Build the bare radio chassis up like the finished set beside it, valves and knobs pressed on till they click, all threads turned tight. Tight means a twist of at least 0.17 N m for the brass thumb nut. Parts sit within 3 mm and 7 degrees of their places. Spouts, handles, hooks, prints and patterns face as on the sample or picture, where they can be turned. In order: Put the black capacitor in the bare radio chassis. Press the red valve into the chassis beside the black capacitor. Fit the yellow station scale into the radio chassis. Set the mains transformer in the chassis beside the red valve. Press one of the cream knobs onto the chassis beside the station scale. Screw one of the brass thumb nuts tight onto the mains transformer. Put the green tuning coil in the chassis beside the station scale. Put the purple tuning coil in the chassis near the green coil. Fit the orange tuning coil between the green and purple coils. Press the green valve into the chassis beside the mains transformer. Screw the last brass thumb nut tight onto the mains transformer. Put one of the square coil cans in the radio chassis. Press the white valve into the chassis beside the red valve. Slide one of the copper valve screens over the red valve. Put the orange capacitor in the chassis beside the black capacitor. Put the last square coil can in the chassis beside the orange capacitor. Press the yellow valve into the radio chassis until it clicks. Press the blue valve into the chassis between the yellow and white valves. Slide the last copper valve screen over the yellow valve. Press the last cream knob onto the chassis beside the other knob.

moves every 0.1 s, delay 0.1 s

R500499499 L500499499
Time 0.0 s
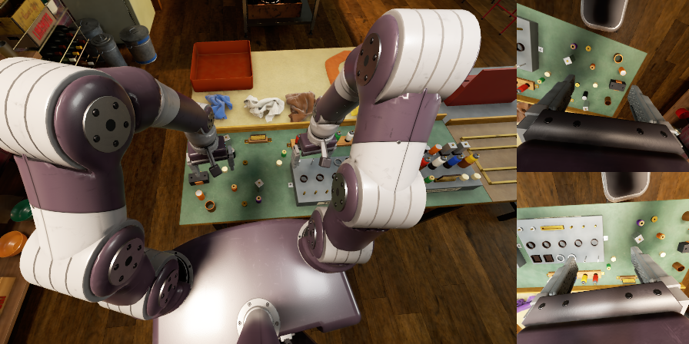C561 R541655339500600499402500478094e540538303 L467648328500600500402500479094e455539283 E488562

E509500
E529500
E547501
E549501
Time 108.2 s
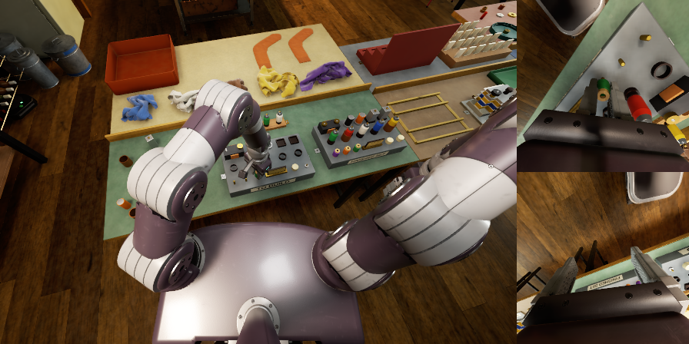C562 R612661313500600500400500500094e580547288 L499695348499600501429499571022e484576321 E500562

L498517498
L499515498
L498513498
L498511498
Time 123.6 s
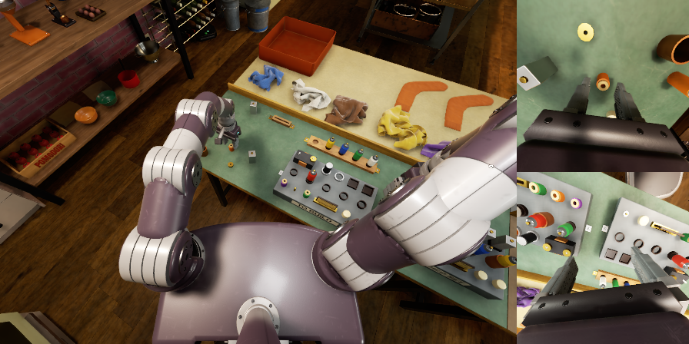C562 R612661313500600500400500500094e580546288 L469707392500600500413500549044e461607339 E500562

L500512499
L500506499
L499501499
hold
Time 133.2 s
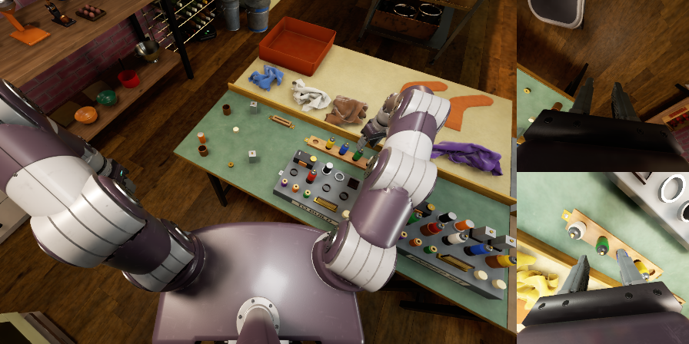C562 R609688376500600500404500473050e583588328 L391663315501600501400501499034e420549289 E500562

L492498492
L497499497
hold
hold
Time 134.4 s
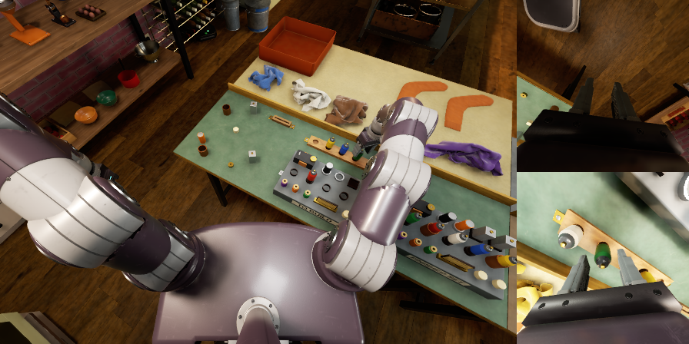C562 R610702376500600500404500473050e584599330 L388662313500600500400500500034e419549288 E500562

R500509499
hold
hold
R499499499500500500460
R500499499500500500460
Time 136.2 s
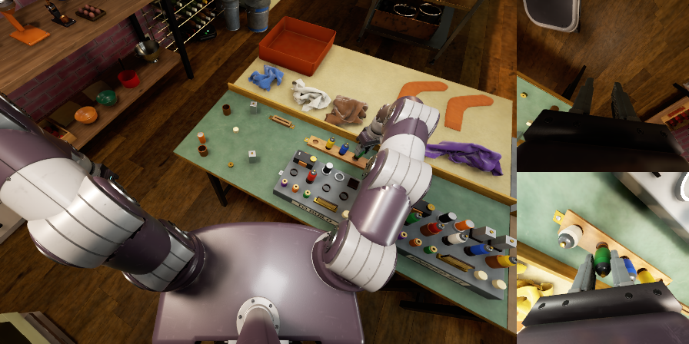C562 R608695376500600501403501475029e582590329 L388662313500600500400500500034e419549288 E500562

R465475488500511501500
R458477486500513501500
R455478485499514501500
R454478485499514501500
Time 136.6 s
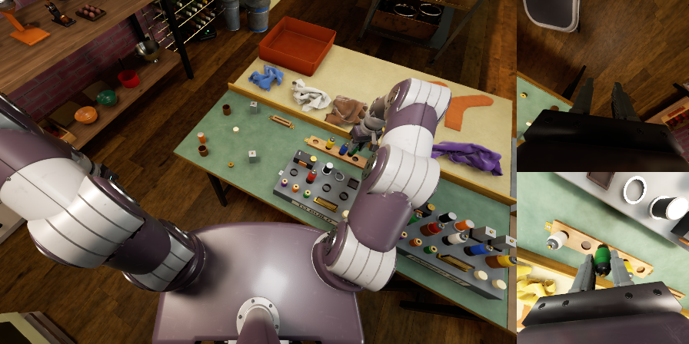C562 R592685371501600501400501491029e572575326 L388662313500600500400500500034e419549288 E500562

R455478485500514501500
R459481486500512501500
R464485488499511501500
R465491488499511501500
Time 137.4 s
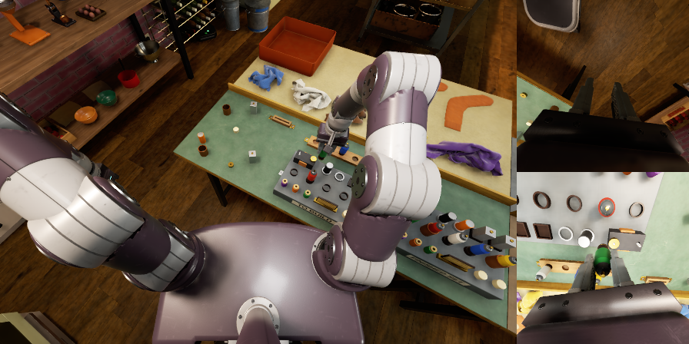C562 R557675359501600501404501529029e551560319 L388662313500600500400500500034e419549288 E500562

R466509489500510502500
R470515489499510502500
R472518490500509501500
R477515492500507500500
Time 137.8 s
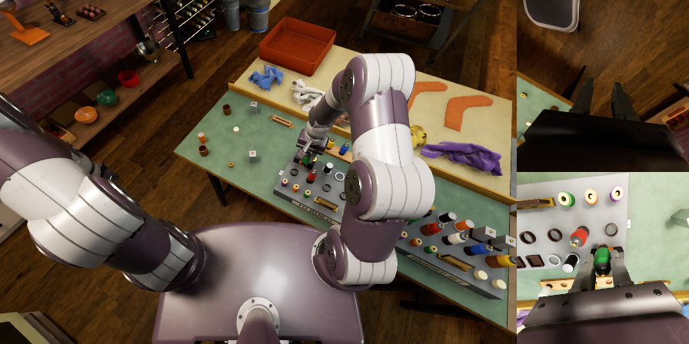C562 R542680355501600500410501544029e543563320 L388662313500600500400500500034e419549288 E500562

R484510494500505501500
R492505497
hold
R501499499
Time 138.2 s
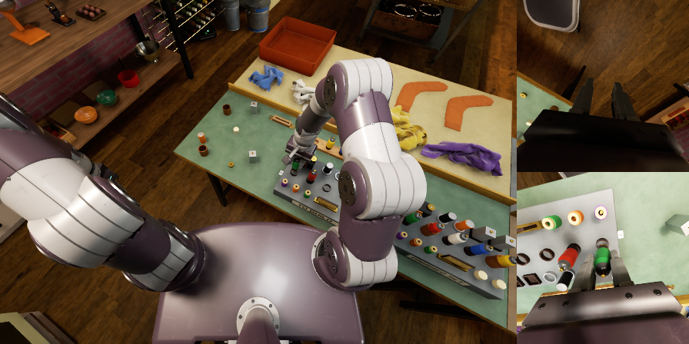C562 R536684353500600500413500549029e541565321 L388662313500600500400500500034e419549288 E500562

hold
hold
hold
R503506499
R504513499
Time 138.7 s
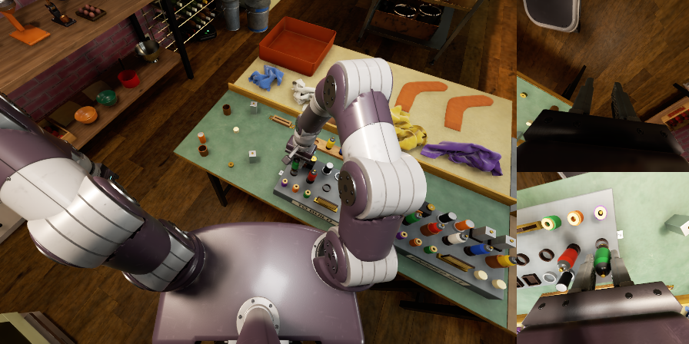C562 R536684353500600500413500549029e541566322 L388662313500600500400500500034e419549288 E500562

R503513500
R502511499
R501509499
R501508499
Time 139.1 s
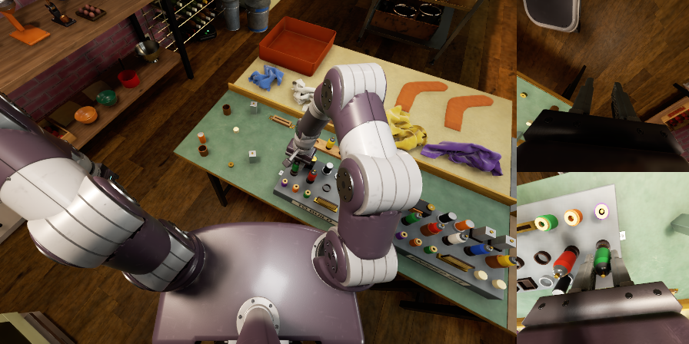C562 R537690353500600500413500549029e541570324 L388662313500600500400500500034e419549288 E500562

R501509499
R501510499
R501514499
R501517499
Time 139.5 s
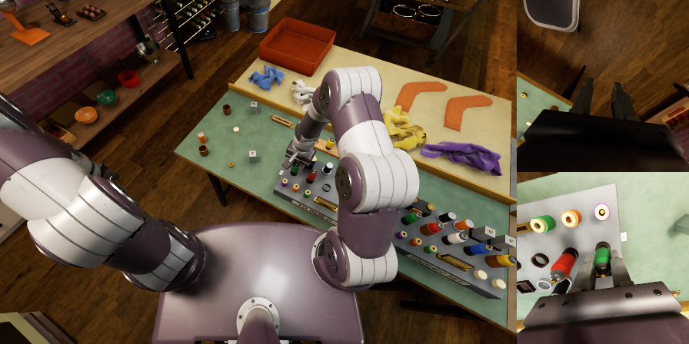C562 R538692354501600500413500549029e541571326 L388663314500600500400500500034e419549289 E500562

R502518499
hold
hold
L502499503500500500500
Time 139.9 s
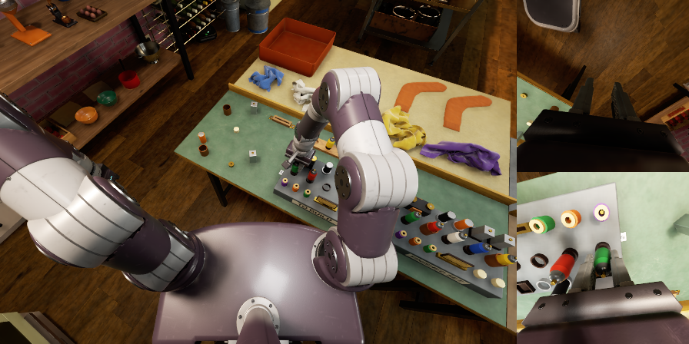C561 R538692355500600501413500549029e541572327 L388663314500600500400500500034e420549290 E500562

hold
hold
R502513499
R502508499
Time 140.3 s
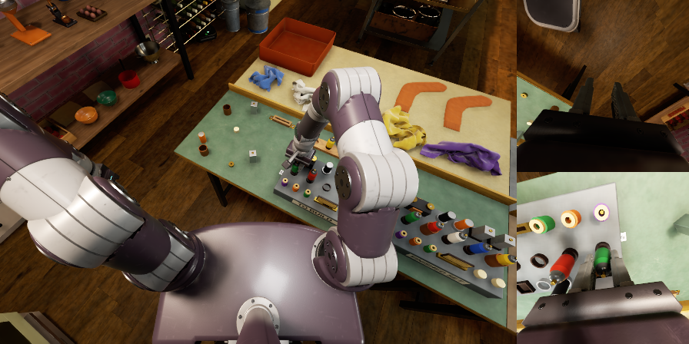C561 R538692355500600501413500549029e541571327 L388662314500600501400500500034e420549290 E500562

R502503499
R502499499
R501498499
hold
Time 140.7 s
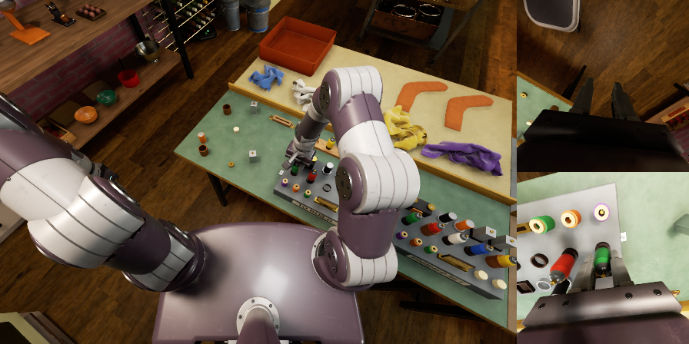C562 R537692353500600501413500549029e541570325 L388662313500600500400500500034e420549288 E500562

hold
hold
R502498499500500500512
hold
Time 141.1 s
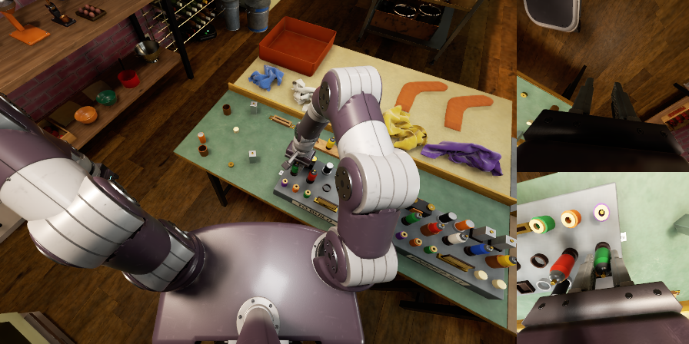C562 R537692353501600501413500549038e541571324 L388662313500600500400500500034e419549288 E500562

hold
hold
hold
hold
R500489499
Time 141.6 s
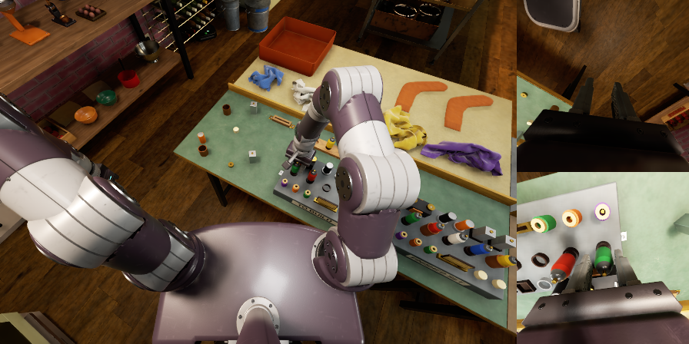C562 R537692353501600501413500549041e540570325 L388662313500600500400500500034e419549288 E500562

R500477499
R500469500
R497467500500499500503
R490475501499496500500
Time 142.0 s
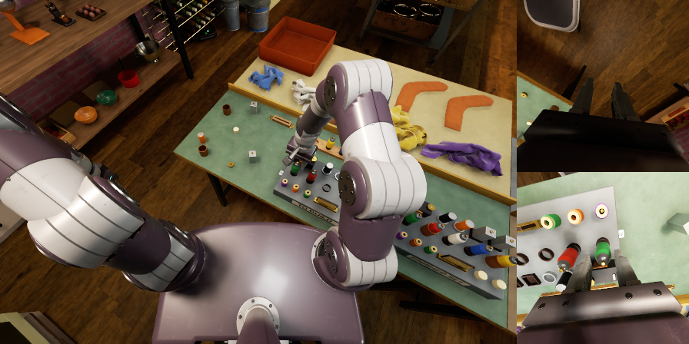C562 R537681353500600501413500549041e541561319 L388662313500600500400500500034e419549288 E500562

R481487504499493500500
R469500507499490500500
R459509509500487501500
R453515511500485501500 L500499499
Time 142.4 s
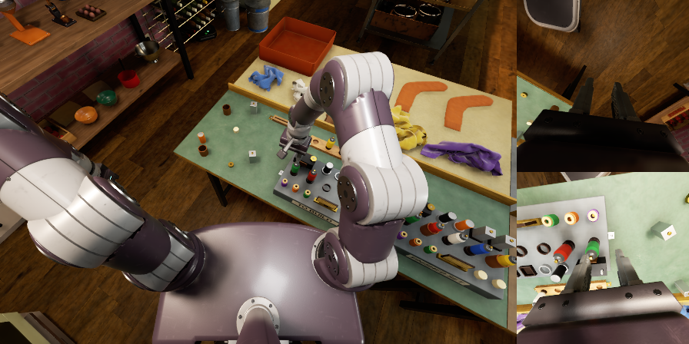C562 R526677356501600500407501538044e533563319 L388662313500600500400500500034e419549288 E500562

R451519511500484500500
R451522511500483501500
R451522511500483501500
R451522511501484501500
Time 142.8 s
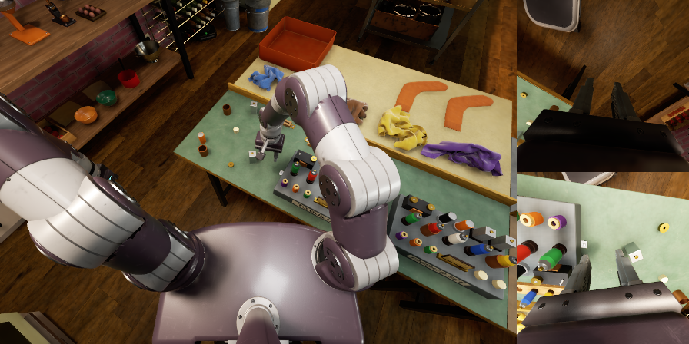C562 R505686361501600499401501514044e520574324 L388662313500600500400500500034e419549288 E500562

R451523511501484501500
R452525510500484501500
R454527510500485502500
R459527509501486502500
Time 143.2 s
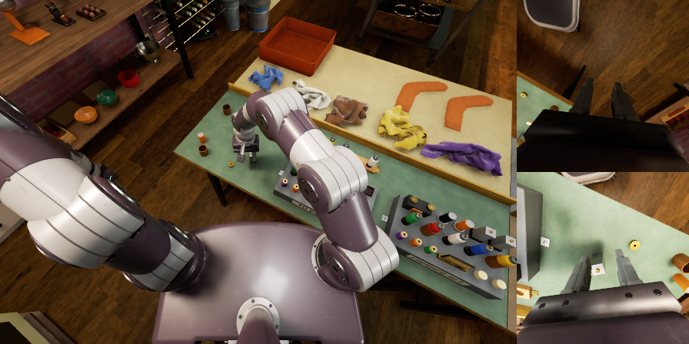C562 R484697366501600499401501490044e507591326 L388662313500600500400500500034e420549288 E500562

R466525508501488501500
R475519505501492501500
R484513503501495501500
R493507501501497501500
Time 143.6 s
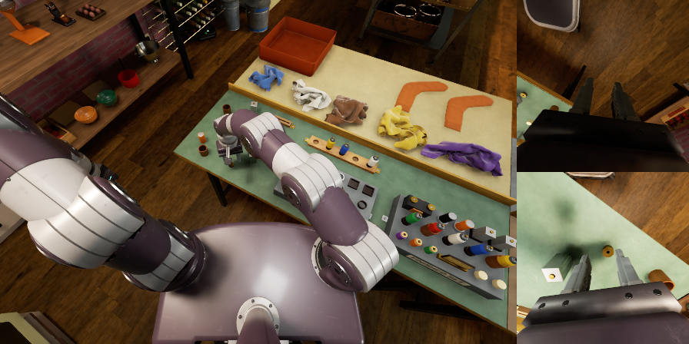C562 R470706369501600499403501475044e502606326 L388662313500600500400500500034e420549287 E500562

hold
hold
R501499500
R501500500
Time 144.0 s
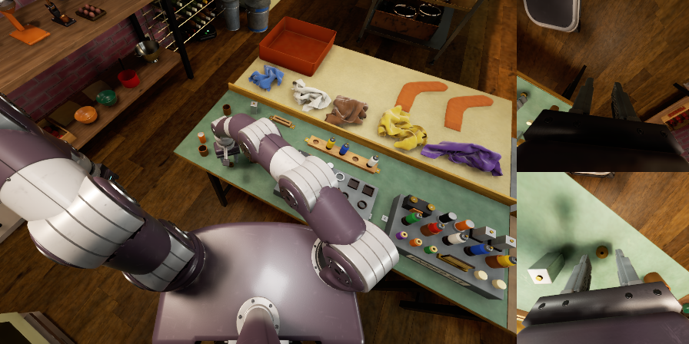C562 R469708369500600500404500473044e501607326 L388662313500600500400500500034e420549288 E500562

R502508499
R502516498501500501500
R502518498
R502515499
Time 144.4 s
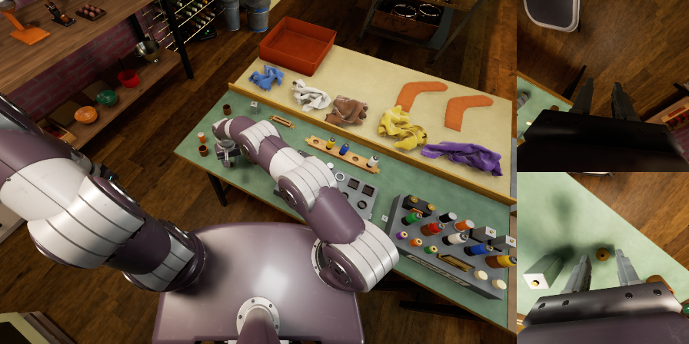C562 R469712369500600500404500473044e502612326 L388662313500600500400500500034e420549288 E500562

R501507499
hold
R501499499
R501499499500500500460
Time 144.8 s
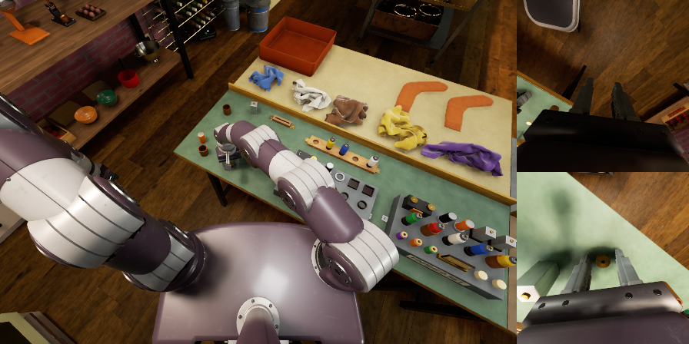C562 R469716369499600500404500473044e502614326 L388662313500600500400500500034e420549288 E500562

R501499499500500500460
R501499499500500500462
hold
hold
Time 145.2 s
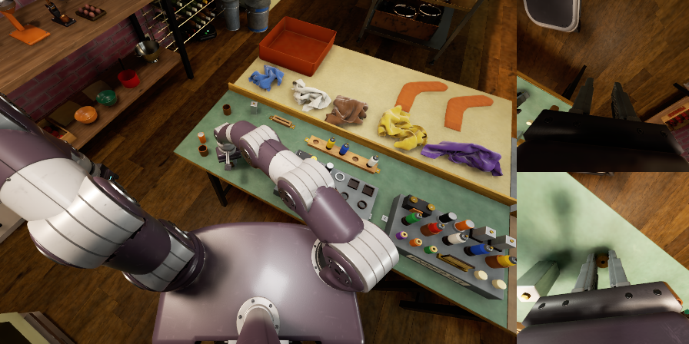C562 R470716369500600500404500473022e502614326 L388662313500600500400500500034e420549288 E500562

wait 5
R503489499
R506478499500499500500
R514469500500496500500
R523465500500493500500
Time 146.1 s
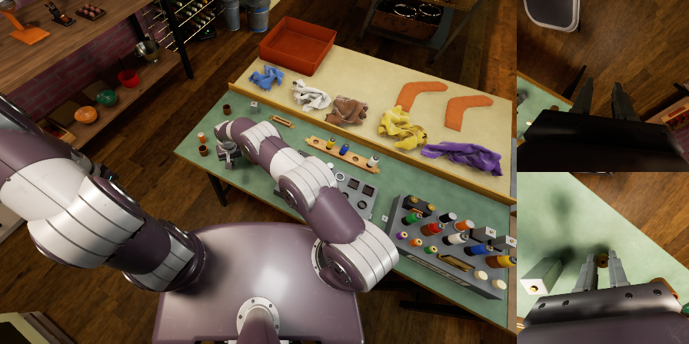C562 R471710369499600501404500472022e503605326 L388662313500600500400500500034e420549288 E500562

R534465500500490500500
R543470500499487499500
R549478500499485499500
R553483500500484499500
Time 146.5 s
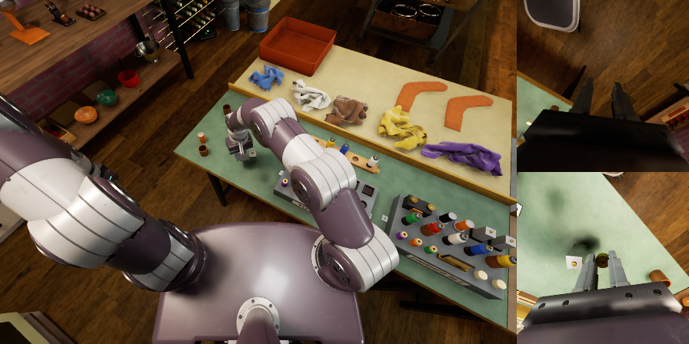C562 R486696370499600500410499456022e513588327 L388662313500600500400500500034e419549288 E500562

R554486500500484499500
R554487499500484499500
R554488499500484499500
R553488500500484499500
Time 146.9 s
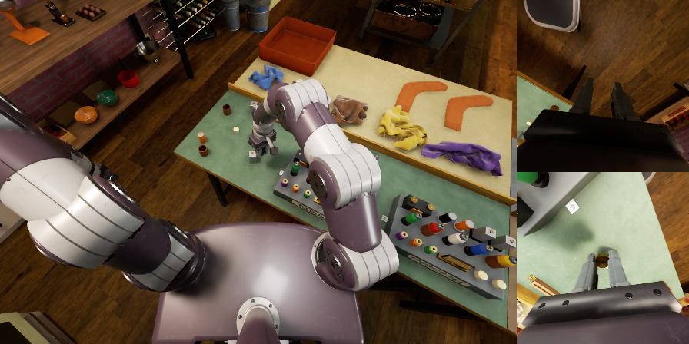C562 R509691370498600500423499436022e526578328 L388662313500600500400500500034e419549288 E500562

R554488500500484499500
R553488500500484499500
R549490500500485499500
R542492499500488499500
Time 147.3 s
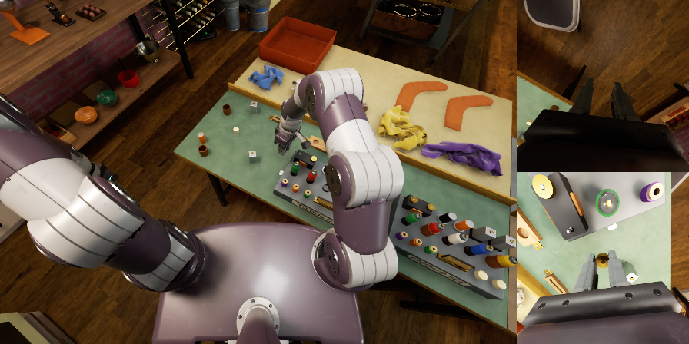C562 R531686370498600500441499419022e540573328 L388662313500600500400500500034e419549288 E500562

R531494499500491499500
R521496499500494499500
R511497500500497499500
hold
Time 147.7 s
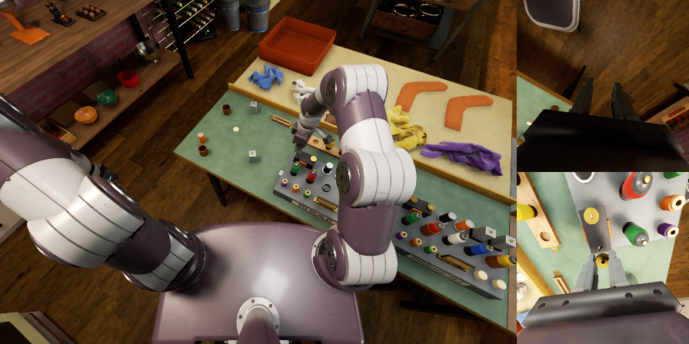C562 R542684370499600500451499413022e545571327 L388662313500600500400500500034e419549288 E500562

hold
hold
R502504499502500501500
R503508498503500502500
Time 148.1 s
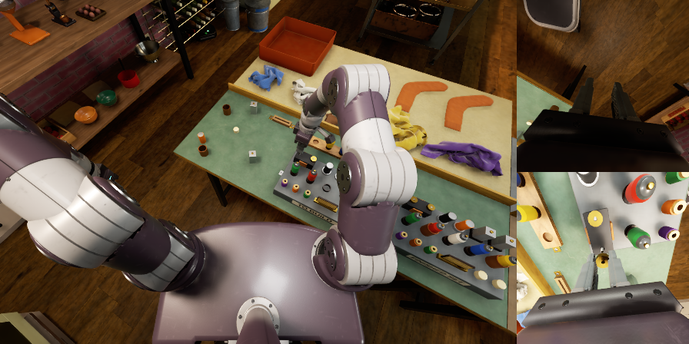C562 R543684371499600500451500413022e545572328 L388662313500600500400500500034e419549288 E500562

R502510498502500502500
R501510499
R501510499
R501509499
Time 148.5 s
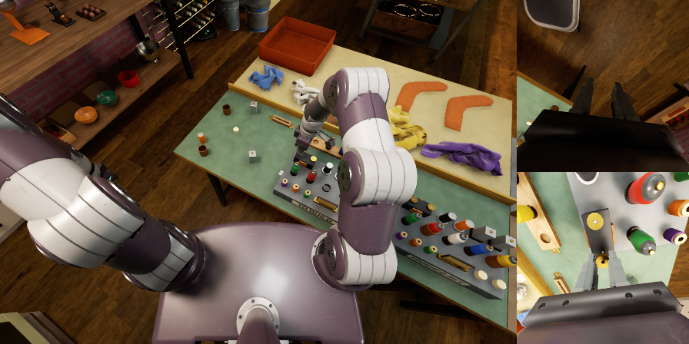C562 R543689370497600502451501413022e546575329 L388662313500600500400500500034e419549288 E500562

R501509499
R501508499
R501505499
hold
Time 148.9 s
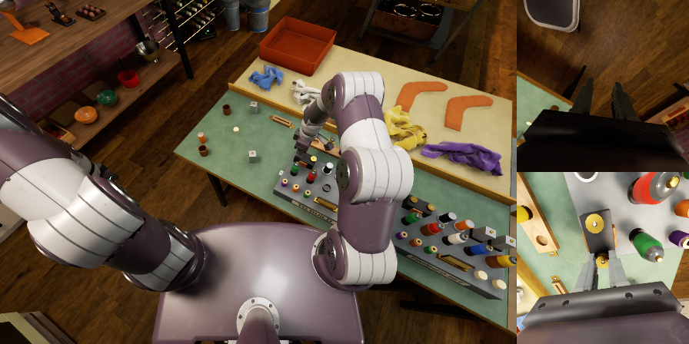C562 R543692371497600502451501413022e546577330 L388662313500600500400500500034e419549288 E500562

hold
hold
R500503498500522501500
R500503498499544502500
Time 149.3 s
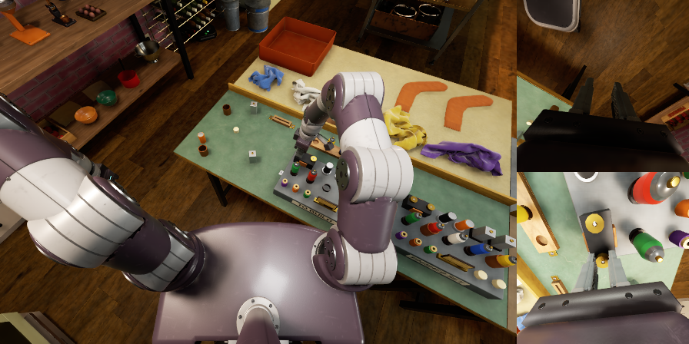C562 R543692371497600503440501420022e546577330 L388662313500600500400500500034e419549288 E500562

R501503498498551502500
R501503499498552502500
R501503499498552503500
R501503499499552503500
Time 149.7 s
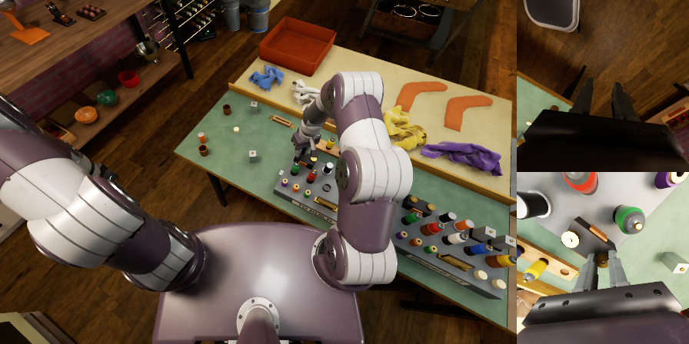C562 R543692371498600503401498485022e546577331 L388662313500600500400500500034e419549288 E500562

R502502499498552503500
R502502499498552503500
R502502499499553503500
R503502499499553503500
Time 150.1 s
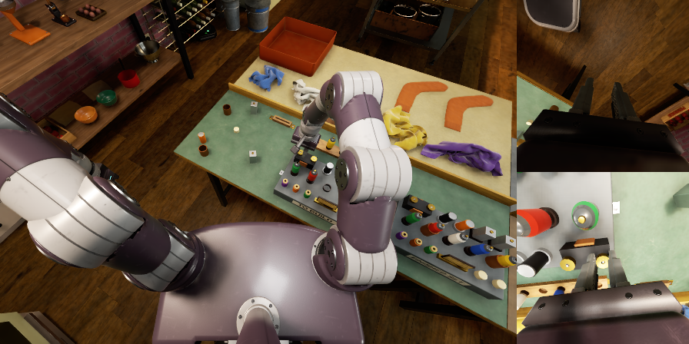C562 R543692371499600503420497559022e546577330 L388662313500600500400500500034e420549288 E500562

R503502499499552503500
R503502499499552503500
R503502498500552503500
R503502498499553502500
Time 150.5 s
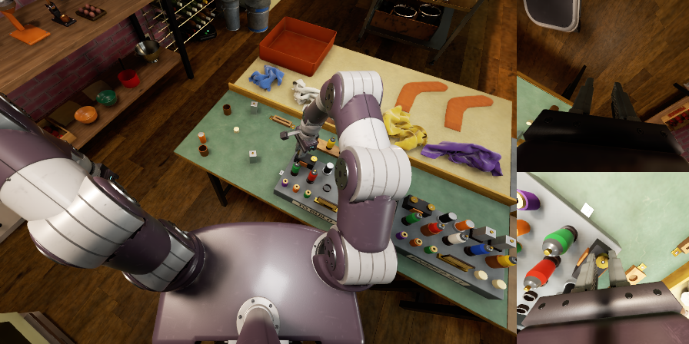C562 R543692371497600503485497599022e546577330 L388662313500600500400500500034e420549288 E500562

R504502498499553502500
R504502497499552502500
R504502497498552502500
R503502497498552502500
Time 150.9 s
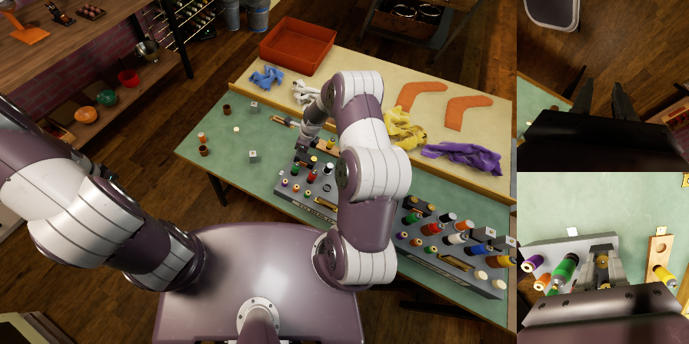C562 R543692371497600503560499580022e547577330 L388662313500600500400500500034e420549288 E500562

R503502496498552501500
R503502496498549502500
R503502496498531502500
hold
